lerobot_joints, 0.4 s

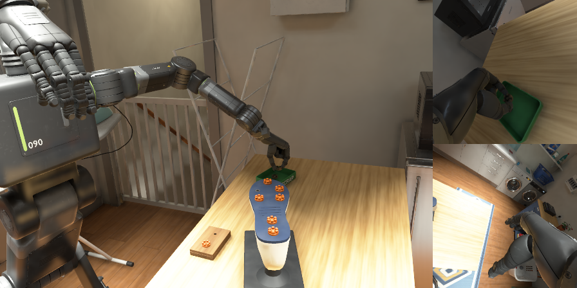R joints 116 37 -72 96 -97 103 -123, 441 -152 1359, 0 0 -100, 100 0 0, 96, tips 15 -12 123, 21 106 124, 4 106 125, -13 107 122, -28 104 102. L joints 95 93 -125 88 48 -44 77, 323 673 909, 0 0 -100, -57 -82 0, 7, tips 15 -32 124, 15 -63 125, 6 -45 63, -10 -43 56, -22 -41 51. Torso joints 381. Base. Camera 949 -421 1480, -60 72 -35, 78 62 -6
{"right_j1.pos": 116.2, "right_j2.pos": 36.8, "right_j3.pos": -71.5, "right_j4.pos": 95.5, "right_j5.pos": -97.1, "right_j6.pos": 103.0, "right_j7.pos": -123.4, "right_grip.pos": 100, "right_thumb_x.pos": 15.0, "right_thumb_y.pos": -12.1, "right_thumb_z.pos": 123.1, "right_index_x.pos": 21.1, "right_index_y.pos": 105.7, "right_index_z.pos": 124.2, "right_middle_x.pos": 4.0, "right_middle_y.pos": 106.3, "right_middle_z.pos": 125.3, "right_ring_x.pos": -12.5, "right_ring_y.pos": 106.7, "right_ring_z.pos": 121.6, "right_little_x.pos": -28.1, "right_little_y.pos": 104.4, "right_little_z.pos": 102.2, "left_j1.pos": 95.3, "left_j2.pos": 93.3, "left_j3.pos": -125.2, "left_j4.pos": 88.3, "left_j5.pos": 48.4, "left_j6.pos": -43.5, "left_j7.pos": 76.8, "left_grip.pos": 7, "left_thumb_x.pos": 14.6, "left_thumb_y.pos": -31.9, "left_thumb_z.pos": 124.2, "left_index_x.pos": 15.2, "left_index_y.pos": -63.2, "left_index_z.pos": 124.9, "left_middle_x.pos": 6.4, "left_middle_y.pos": -44.7, "left_middle_z.pos": 62.9, "left_ring_x.pos": -10.1, "left_ring_y.pos": -43.1, "left_ring_z.pos": 56.1, "left_little_x.pos": -21.8, "left_little_y.pos": -41.5, "left_little_z.pos": 51.0, "t1.pos": 380.6, "forward.pos": 0.0, "left.pos": 0.0, "turn_left.pos": 0.0}

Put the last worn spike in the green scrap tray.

{"right_j1.pos": 116.1, "right_j2.pos": 36.8, "right_j3.pos": -71.5, "right_j4.pos": 95.5, "right_j5.pos": -97.1, "right_j6.pos": 103.0, "right_j7.pos": -123.4, "right_grip.pos": 100, "right_thumb_x.pos": 14.9, "right_thumb_y.pos": -12.0, "right_thumb_z.pos": 123.1, "right_index_x.pos": 21.1, "right_index_y.pos": 105.6, "right_index_z.pos": 124.3, "right_middle_x.pos": 3.9, "right_middle_y.pos": 106.3, "right_middle_z.pos": 125.3, "right_ring_x.pos": -12.6, "right_ring_y.pos": 106.7, "right_ring_z.pos": 121.6, "right_little_x.pos": -28.2, "right_little_y.pos": 104.3, "right_little_z.pos": 102.2, "left_j1.pos": 90.6, "left_j2.pos": 88.4, "left_j3.pos": -129.8, "left_j4.pos": 84.3, "left_j5.pos": 44.7, "left_j6.pos": -36.8, "left_j7.pos": 86.3, "left_grip.pos": 0, "left_thumb_x.pos": 15.6, "left_thumb_y.pos": -40.9, "left_thumb_z.pos": 122.1, "left_index_x.pos": 16.2, "left_index_y.pos": -55.2, "left_index_z.pos": 122.9, "left_middle_x.pos": 6.4, "left_middle_y.pos": -45.2, "left_middle_z.pos": 63.7, "left_ring_x.pos": -10.6, "left_ring_y.pos": -42.5, "left_ring_z.pos": 56.7, "left_little_x.pos": -21.1, "left_little_y.pos": -41.5, "left_little_z.pos": 51.6, "t1.pos": 380.6, "forward.pos": 0.0, "left.pos": 0.0, "turn_left.pos": 0.0}
